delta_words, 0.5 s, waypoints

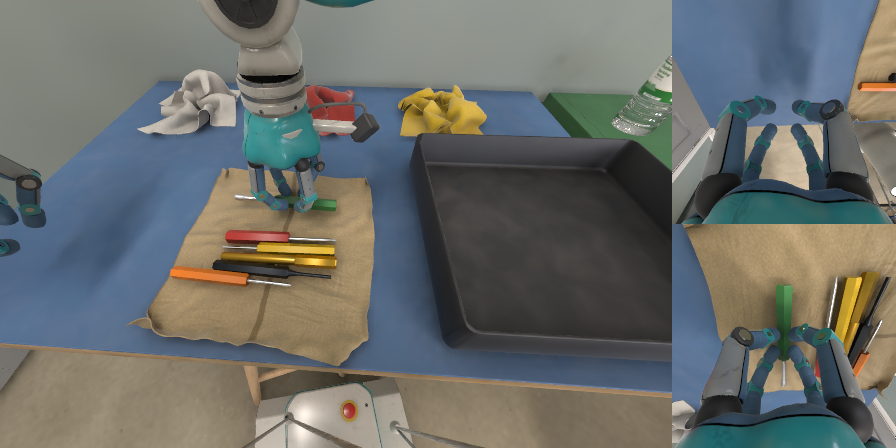R -58 247 240, 0 100 -2, -78 -1 -63, 17, tips 0 -15 123, 15 0 123, 0 15 123, -16 0 122. L -313 190 144, 0 100 0, 78 0 63, 28, tips 0 21 123, 21 0 123, 0 -21 123, -21 0 123. Base. Head -9 52. Camera 277, 0 79 62, 100 0 0

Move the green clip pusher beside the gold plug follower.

R up 14 near 14 tipaway 0 close 16t500510495i484500491m500484491r516500491 L right 0 open 1t500500500i500500500m500500500r500500500 B500500500
